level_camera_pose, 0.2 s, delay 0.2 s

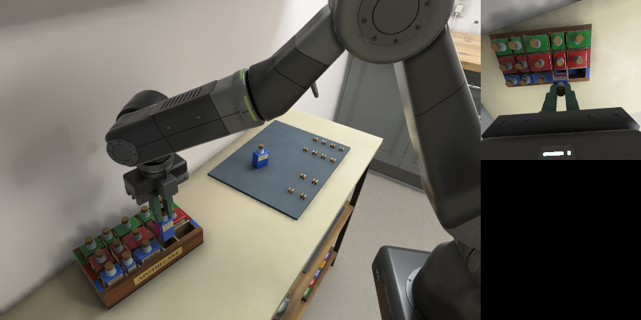R -142 490 453, 0 100 0, 71 0 70, 14. Base. Camera 638, 2 61 79, 100 -4 0
R464623363500600500571500570014 B500500500

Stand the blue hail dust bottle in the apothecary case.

R464628364500600500571500570000
